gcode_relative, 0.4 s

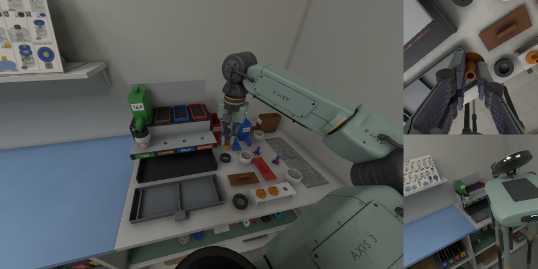R 639 12 223, 0 -1 -100, -20 -98 1, 13. Base. Head 13 38. Camera 240 20 546, 77 18 -62, 23 -97 0

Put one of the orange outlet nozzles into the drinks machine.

G91 G1 X19.8 Y105.4 Z10.2 A0.0 B0.1 C24.5 S8.8
